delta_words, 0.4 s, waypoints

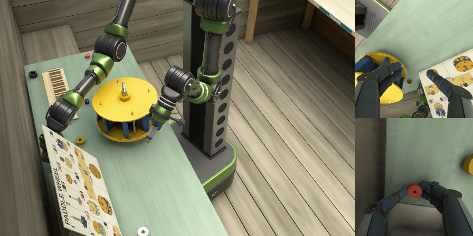R -478 1213 966, 0 100 0, 80 0 60, 23, tips 0 -21 145, 12 20 146, -12 20 146. L -95 1027 941, -32 94 12, -35 0 -94, 51, tips 0 35 145, 12 -34 146, -12 -33 147. Base. Camera 1230, 0 71 70, 100 1 0

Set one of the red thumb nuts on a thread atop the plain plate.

R right 0 close 20t500518493i500485495m500485495 L right 0 tipaway 0 open 1t500500500i500500500m500499500 B500500500
